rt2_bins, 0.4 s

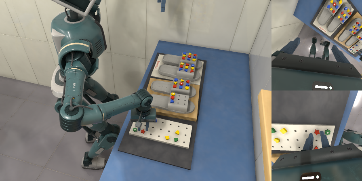R 323 -423 53, 0 0 -100, -99 12 0, 25. L 485 168 383, 0 0 -100, 0 -100 0, 110. Base. Camera 242 -1096 971, 5 71 -70, 100 -9 -1

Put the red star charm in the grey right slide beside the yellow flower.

0 127 129 115 128 128 125 197 128 128 128 128 128 128 0 128 128 128
